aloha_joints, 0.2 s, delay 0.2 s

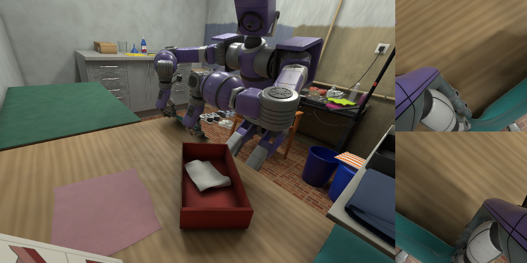R joints 107 60 -88 122 80 -83 58, 377 -182 48, -59 -1 -81, 80 10 -59, 0, tips 14 36 125, 19 50 125, 3 50 126, -13 47 122. L joints 104 30 -86 118 74 -90 91, 362 8 47, -58 -8 -81, -81 -2 59, 0, tips 15 -37 125, 23 -50 125, 4 -52 126, -12 -47 122. Torso joints 374. Base. Camera 793 562 406, -55 -70 -46, -81 58 8
[1.810, 0.520, -1.494, 2.066, 1.295, -1.580, 1.590, 0.00, 0.015, -0.037, 0.125, 0.023, -0.050, 0.125, 0.004, -0.052, 0.126, -0.012, -0.047, 0.122, 1.864, 1.042, -1.532, 2.136, 1.392, -1.443, 1.005, 0.00, 0.014, 0.036, 0.125, 0.019, 0.050, 0.125, 0.003, 0.050, 0.126, -0.013, 0.047, 0.122, 0.374, 0.000, 0.000, 0.000]

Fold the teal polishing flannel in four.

[1.827, 0.495, -1.500, 1.914, 1.301, -1.545, 1.468, 0.00, 0.016, -0.058, 0.117, 0.020, -0.039, 0.121, 0.005, -0.045, 0.123, -0.012, -0.047, 0.122, 1.871, 0.965, -1.536, 1.979, 1.389, -1.429, 0.923, 0.00, 0.017, 0.058, 0.117, 0.019, 0.037, 0.120, 0.004, 0.044, 0.123, -0.013, 0.047, 0.122, 0.374, 0.000, 0.000, 0.000]
